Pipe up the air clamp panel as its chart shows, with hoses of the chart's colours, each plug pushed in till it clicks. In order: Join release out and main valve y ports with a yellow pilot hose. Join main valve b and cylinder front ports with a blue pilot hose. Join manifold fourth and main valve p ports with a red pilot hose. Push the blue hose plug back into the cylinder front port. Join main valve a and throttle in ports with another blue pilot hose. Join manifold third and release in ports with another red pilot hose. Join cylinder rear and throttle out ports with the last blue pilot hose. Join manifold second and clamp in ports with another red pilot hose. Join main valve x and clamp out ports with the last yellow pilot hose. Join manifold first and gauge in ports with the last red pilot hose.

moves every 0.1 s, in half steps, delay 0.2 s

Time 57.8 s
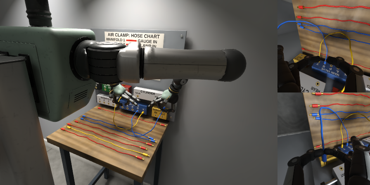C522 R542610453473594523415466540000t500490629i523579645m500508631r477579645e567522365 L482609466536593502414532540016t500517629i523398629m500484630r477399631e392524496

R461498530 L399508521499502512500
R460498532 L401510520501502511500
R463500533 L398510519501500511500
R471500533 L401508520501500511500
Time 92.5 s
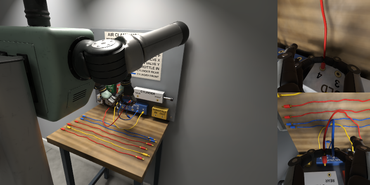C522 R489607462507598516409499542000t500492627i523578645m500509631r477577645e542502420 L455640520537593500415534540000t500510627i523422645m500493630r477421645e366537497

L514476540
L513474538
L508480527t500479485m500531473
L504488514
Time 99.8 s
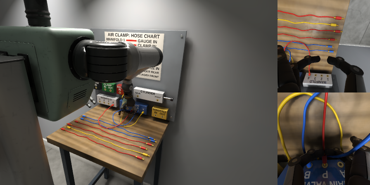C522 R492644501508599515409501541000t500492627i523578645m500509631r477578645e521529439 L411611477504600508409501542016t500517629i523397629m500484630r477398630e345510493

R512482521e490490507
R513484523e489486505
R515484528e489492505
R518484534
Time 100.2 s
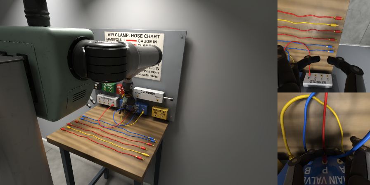C522 R493642502508599515409501541000t500491628i523578645m500509631r477578645e520528440 L411611477504600508409501542016t500517629i523397629m500484630r477398630e345510493

R517486532
R519482535
R522478536
R521478534t500520484m500467471
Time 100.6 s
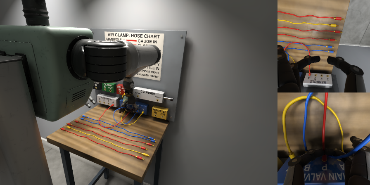C522 R493641503507599514409501541000t500491629i523578645m500508631r477578645e518527440 L411611477504600508409501542016t500517629i523397629m500484630r477398630e345510493

R515484522
R509492509
R504496500
R501498493
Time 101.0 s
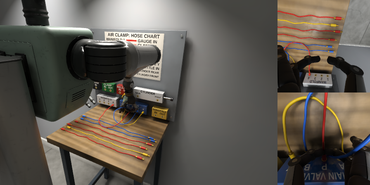C522 R493641503508599514409501541000t500491629i523578645m500508631r477578645e518527440 L411611477504600508409501542016t500517629i523397629m500484630r477398630e345510493

R500498491
hold
hold
R500496496t500520483m500467470
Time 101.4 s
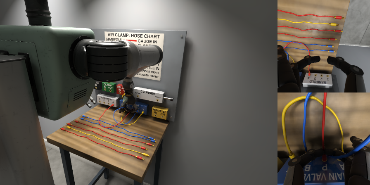C522 R493641503508598516409501542000t500491629i523578645m500508631r477578645e520527440 L411612478504600508409501542016t500517629i523397629m500484630r477398630e345510493

Rt500514488i500506497m500475479r500507497
Rt500502496i500517491m500492493r500518491
Rt500493500i500518489m500507499r500517490
Rt500492500i500515490m500509499r500516489
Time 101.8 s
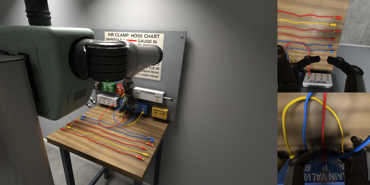C522 R493641503508598515409501542000t500490629i523581643m500508631r477581643e520527440 L411612477504600508409501542016t500517629i523397629m500484630r477398630e345509493

Rt500492500i500506495m500510500r500509492
R502498499t500495500i500505496m500506500r500510491
R501498497t500499500i500505496m500501500r500509491
R499490494i500504496
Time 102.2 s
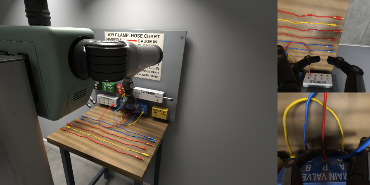C522 R493641502508598516409501542016t500483629i523598633m500516630r477598633e520527439 L411611477504600508409501542016t500517629i523397629m500484630r477398630e345509493

R498482490r500509491
R497476488i500503497
R497478488r500507492
R498486492i500504496r500505494
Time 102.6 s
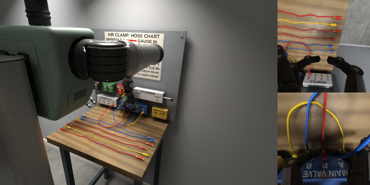C522 R493639501508598515409501542016t500482629i523599632m500516630r477604628e521526439 L411612477504600508409501542016t500517629i523397629m500484630r477398630e345510493

R500494496i500504496
hold
Rr500503495
Rr500503496
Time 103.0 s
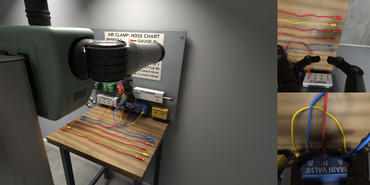C522 R493637500508598515409501542016t500482629i523600632m500516630r477606626e522524439 L411611477504600508409501542016t500517629i523397629m500484630r477398630e345510493

R498496496t500501500i500503498r500499500
R494494487t500505500m500496500r500498502
R490492478r500499501
R489490472t500504500m500496500e507490497
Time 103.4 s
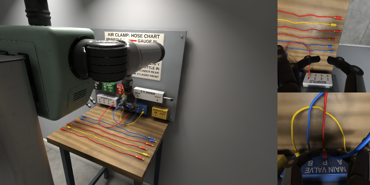C522 R492637500508598515409501542015t500483629i523601631m500516630r477603629e522524439 L411612477504600508409501542016t500517629i523397629m500484630r477398630e345509493

R485488469499500503500t500503500m500495500e509488496
R483484468501500506500t500503500e517488490
R478482466500500509500t500503500m500495500
R474480468499500512500t500504500m500495500
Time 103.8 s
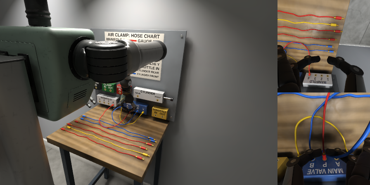C522 R489635495507599515409500542006t500487629i523602629m500511630r477601630e524522438 L411612477504600508409501542016t500517629i523397629m500484630r477398630e345510493

R471480467500500513500t500504500m500495500
R469478468501500515500t500504500m500495500
R471480467499500516500t500504500m500495500
R473480471501500515500t500505499m500494499
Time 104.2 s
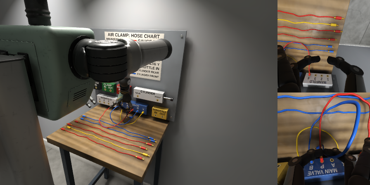C522 R483630488498599516409492542000t500491629i523602629m500506631r477601630e529520434 L411612477504600508409501542016t500517629i523397629m500484630r477398630e345509493

R478484477502500513500t500505499
R486490484499500507500t500506498
Rt500503497m500495496r500501499
Rt500509493i500497503m500484489r500499500
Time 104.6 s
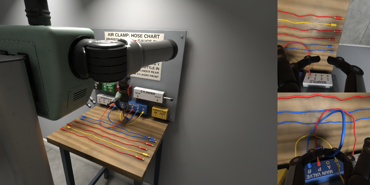C522 R477627483488598516411483542000t500492631i523602629m500506633r477601630e535519430 L411611477504600508409501542016t500517629i523397629m500484630r477398630e345509493

R501498497t500516487i500494505m500474478r500497503
Rt500522481i500494505m500467467r500495504
Ri500494505r500494504
Ri500494505m500468468r500494504
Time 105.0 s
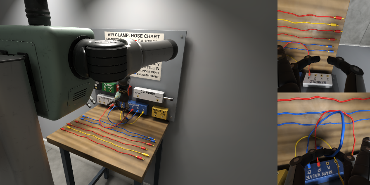C522 R477627483488598515411483542000t500494629i523599633m500504631r477598634e535519430 L411612477504600508409501542016t500517629i523397629m500484630r477398630e345509493

Ri500494505m500468469r500493504
Ri500494504r500493504
Rr500493504
Ri500497502r500493504
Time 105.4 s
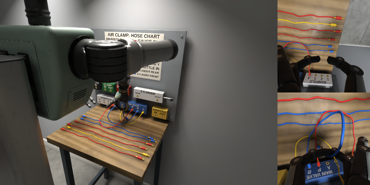C522 R477627483488598515411483542000t500494629i523592638m500504631r477590639e535519430 L411611477504600508409501542016t500517629i523397629m500484630r477398630e345509493

Ri500496502r500493504
Ri500496502r500493503
Ri500497502r500495502
Ri500496502
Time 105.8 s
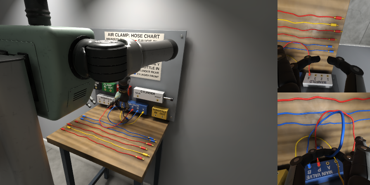C522 R477627483488598515411483542000t500494629i523587641m500504631r477581643e535519430 L411611477504600508409501542016t500517629i523397629m500484630r477398630e345509493

hold
Ri500498501
Ri500498501
Ri500498501
hold
hold
Ri500499500
Ri500499500
Ri500498500
Ri500498501
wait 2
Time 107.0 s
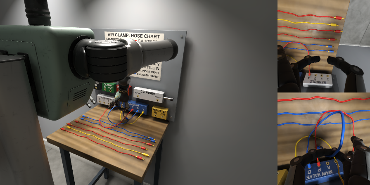C522 R477627483488598515411483542000t500494629i523578645m500504631r477578645e535519430 L411611477504600508409501542016t500517629i523397629m500484630r477398630e345509493

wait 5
R488490499 L485500505500506500500
R478480499 L466500516499512498500
R470472501500498500500 L440502528496518495500
R465466501 L420504538495524494500
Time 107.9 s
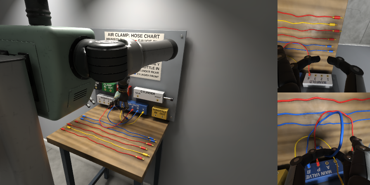C522 R476625483488598515411483542000t500494629i523578645m500504631r477578645e535519430 L409612478504600507411501545016t500517629i523397629m500484630r477398630e343510492

R465458501500494500500e483470510 L410504543494528492500
R470452497500490500500 L407504546494530492500e393526418
R475448494502486499500 L411504546494530492500e419522426
R476444496502484499500 L412504548495532494500e436520435
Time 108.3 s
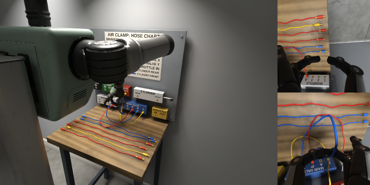C522 R468618484487598515410482539000t500494629i523578645m500504631r477578645e531515432 L392613487511599502420507560016t500517629i523397629m500484630r477398630e319515479

R468458497500480500500 L416506542495530494500e456520448
R457468503500476500500 L418504543495528494500
R445484506498476501500 L434502533496522495500
R442496508498476501500 L455502521499514498500
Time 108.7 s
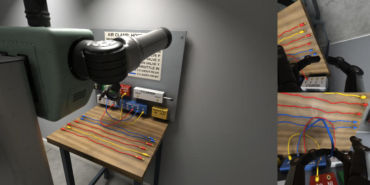C522 R462608483486598513405483526000t500494629i523578645m500504631r477578645e528508434 L373614497516599494436515575016t500517629i523397629m500484630r477398630e303520464

R443504509500476500500 L480500509500508500500
R446504508501478502500
R454504506501480502500
R465504505500484500500
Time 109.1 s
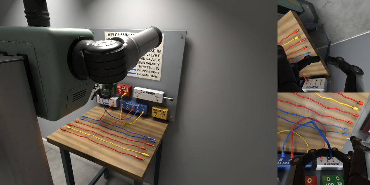C522 R448607486483598510402483508000t500494629i523578645m500504631r477578645e519507439 L364614502518598491444518581016t500517629i523397629m500484630r477398630e301522460

R478502501
hold
hold
hold
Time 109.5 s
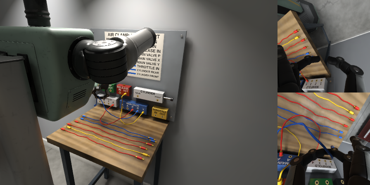C522 R442608487483598508402483500000t500494629i523578645m500504631r477578645e512508442 L365614502517598491444517581016t500517629i523397629m500484630r477398630e301522460

hold
hold
R501498497
hold
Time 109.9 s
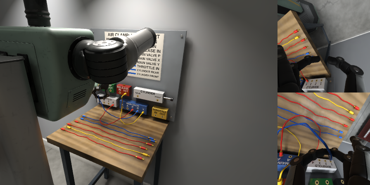C522 R442608487482598508402482500000t500494629i523578645m500504631r477578645e512508442 L365614502517598491444517581016t500517629i523397629m500484630r477398630e301522460

hold
hold
hold
R501516497
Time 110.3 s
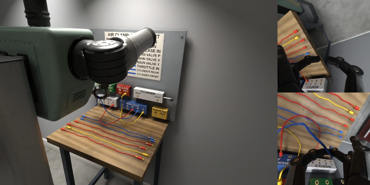C522 R442608487482598508402482500000t500494629i523578645m500504631r477578645e512508442 L365614502517598491444517581016t500517629i523397629m500484630r477398630e301522460

R500536496
R500550496
R498558496e486532509
R498564496
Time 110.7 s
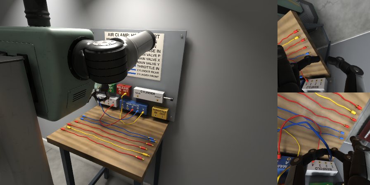C522 R442613487483598508402483500000t500494629i523578645m500504631r477578645e511511443 L365614502517598491444517581016t500517629i523397629m500484630r477398630e301522460

R499560494
R499550494
R498538496
R500528496
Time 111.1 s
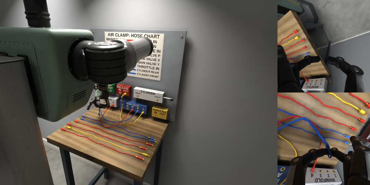C522 R441627486483598508402483500000t500494629i523578645m500504631r477578645e509519444 L365614502517598491444517581016t500517629i523397629m500484630r477398630e301522460

R500526496
R498524496
R498522496
R501510497
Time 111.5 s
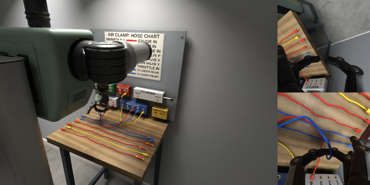C522 R441634486483598508402483500000t500494629i523578645m500504631r477578645e508524445 L365614502517598491444517581016t500517629i523397629m500484630r477398630e301522460

hold
hold
hold
R501500497t500520483m500468470
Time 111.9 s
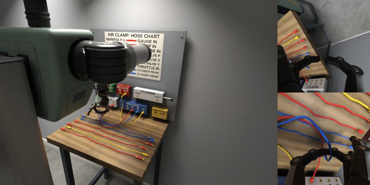C522 R441636486483598508402483500000t500494629i523578645m500504631r477578645e507526445 L365614502517598491444517581016t500517629i523397629m500484630r477398630e301522460

R501504497t500510490i500507497m500479481r500506497
Rt500489499i500514492m500505496r500517491
R501502497t500476502i500522486m500526501r500520488
R501502497t500474503m500529502r500516490
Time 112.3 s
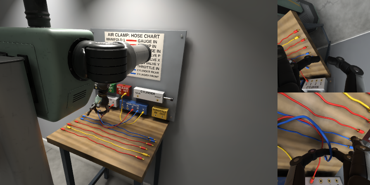C522 R441637486483598508402483500000t500493628i523581644m500504631r477581643e507527445 L365614502517598491444517581016t500517629i523397629m500484630r477398630e301522460

R500504496t500479503i500511491r500511492
R498500496t500488501i500505496
R495498498i500504497m500504500
R493496499
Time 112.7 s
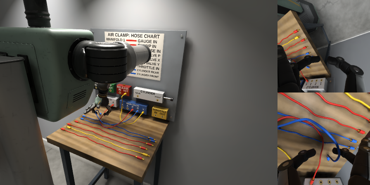C522 R441638486483598508402483500044t500469631i523599632m500531632r477600631e507527445 L365614502517598491444517581016t500517629i523397629m500484630r477398630e301522460

R495496498t500499500i500502498
R495496498
R496498497
R498498496
